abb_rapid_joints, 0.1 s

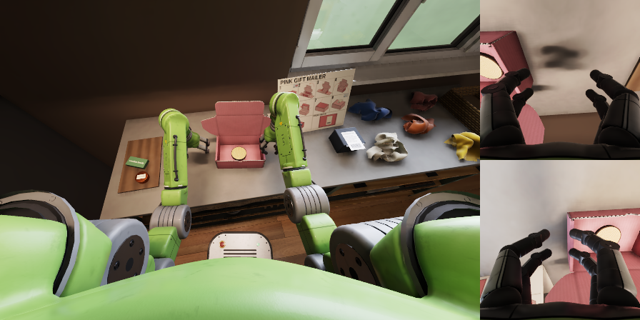R joints -8 -11 76 48 119 149 37, 508 -142 132, 0 0 -100, 1 100 0, 30, tips 19 -23 146, 18 23 146, -18 23 146, -18 -23 146. L joints 3 -16 59 76 48 -130 -47, 527 213 111, 26 -1 -96, 3 100 0, 93, tips 18 54 146, 18 -55 146, -18 -54 146, -18 54 146. Torso joints 714. Base. Head 0 60. Camera 99 0 744, 50 0 -87, 0 -100 0
T_ROB_R: MoveAbsJ [-7.5,-11.2,76.4,47.9,119.1,148.7,37.1], vmax, fine, tool0;
T_ROB_R: g_MoveTo 29.6;
T_ROB_R: Set_thumb [18.6,-22.8,146.2];
T_ROB_R: Set_index [18.4,22.8,146.3];
T_ROB_R: Set_middle [-18.4,22.9,146.5];
T_ROB_R: Set_ring [-18.4,-22.5,146.4];
T_ROB_L: MoveAbsJ [2.5,-16.1,59.0,75.8,47.8,-129.7,-47.0], vmax, fine, tool0;
T_ROB_L: g_MoveTo 93.1;
T_ROB_L: Set_thumb [18.4,54.5,146.4];
T_ROB_L: Set_index [18.4,-54.6,146.4];
T_ROB_L: Set_middle [-18.4,-54.3,146.5];
T_ROB_L: Set_ring [-18.4,54.0,146.5];
Set_torso [714.2];
Set_base [0.0,0.0,0.0];
Set_head [0.1,60.1];

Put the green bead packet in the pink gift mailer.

T_ROB_R: MoveAbsJ [-7.6,-11.3,76.5,47.9,119.1,148.7,37.2], vmax, fine, tool0;
T_ROB_R: g_MoveTo 29.8;
T_ROB_R: Set_thumb [18.6,-23.1,146.1];
T_ROB_R: Set_index [18.4,23.1,146.4];
T_ROB_R: Set_middle [-18.4,23.3,146.6];
T_ROB_R: Set_ring [-18.4,-22.9,146.5];
T_ROB_L: MoveAbsJ [11.2,-14.2,59.8,72.2,52.5,-134.1,-53.8], vmax, fine, tool0;
T_ROB_L: g_MoveTo 92.8;
T_ROB_L: Set_thumb [18.4,54.3,146.4];
T_ROB_L: Set_index [18.4,-55.0,146.4];
T_ROB_L: Set_middle [-18.4,-54.2,146.1];
T_ROB_L: Set_ring [-18.4,54.1,146.1];
